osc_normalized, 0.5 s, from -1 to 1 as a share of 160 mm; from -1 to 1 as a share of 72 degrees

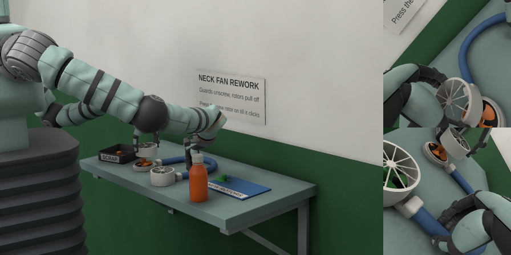R 491 -127 20, 0 0 -100, 3 100 0, 15, tips 13 25 104, 20 52 105, 6 53 105. L 407 43 70, 0 0 -100, -96 -28 0, 64, tips 12 -3 104, 21 -79 105, 5 -80 105. Base. Camera -268 -1663 585, 43 87 -24, 89 -45 -4

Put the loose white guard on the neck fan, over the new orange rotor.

[0.000, 0.000, -0.002, 0.000, 0.000, 0.000, 1.00, 0.000, 0.000, 0.000, 0.000, 0.000, 0.000, 0.000, 0.000, 0.000, -0.053, -0.028, -0.024, 0.003, -0.001, 0.054, -0.22, 0.000, 0.000, 0.000, 0.000, 0.000, 0.000, 0.000, 0.000, 0.000, 0.000, 0.000, 0.000]
